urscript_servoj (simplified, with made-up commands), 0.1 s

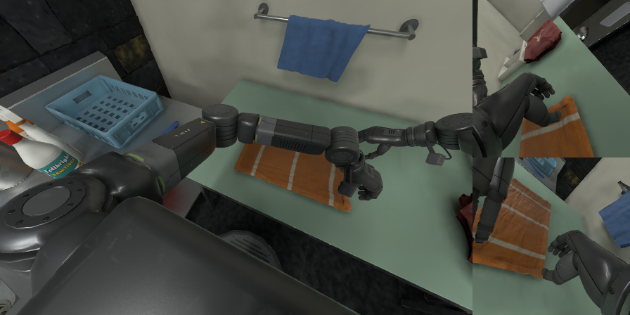R joints 98 38 -125 60 -19 54 91, 573 -222 92, 2 12 -99, 19 97 12, 41, tips 15 19 124, 21 75 125, 4 75 125, -13 75 122, -28 77 109. L joints 73 1 -86 84 69 -49 1, 396 -215 91, 2 -10 -100, -14 99 -10, 41, tips 15 -19 124, 21 -75 125, 4 -75 125, -13 -75 122, -28 -77 109. Torso joints 298. Base. Head 26 54. Camera 76 29 576, 49 25 -83, 43 -90 -2
right: servoj([1.7075, 0.6586, -2.1812, 1.0556, -0.3367, 0.9355, 1.5917])
right: rq_move(147)
right: set_thumb([0.015, 0.019, 0.124])
right: set_index([0.021, 0.075, 0.125])
right: set_middle([0.004, 0.075, 0.125])
right: set_ring([-0.013, 0.075, 0.122])
right: set_little([-0.028, 0.077, 0.109])
left: servoj([1.2732, 0.0164, -1.4923, 1.4744, 1.2127, -0.8607, 0.0123])
left: rq_move(147)
left: set_thumb([0.015, -0.019, 0.124])
left: set_index([0.021, -0.075, 0.125])
left: set_middle([0.004, -0.075, 0.125])
left: set_ring([-0.013, -0.075, 0.122])
left: set_little([-0.028, -0.077, 0.109])
set_torso([0.298])
set_base([0.000, 0.000, 0.0000])
set_head([0.4492, 0.9492])

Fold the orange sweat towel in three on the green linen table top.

right: servoj([1.7436, 0.6447, -2.1952, 1.0988, -0.3503, 0.8983, 1.6469])
right: rq_move(146)
right: set_thumb([0.015, 0.020, 0.124])
left: servoj([1.2865, 0.0596, -1.4739, 1.5268, 1.2293, -0.8813, 0.0190])
left: rq_move(146)
left: set_middle([0.004, -0.074, 0.125])
left: set_ring([-0.013, -0.074, 0.121])
left: set_little([-0.028, -0.076, 0.109])
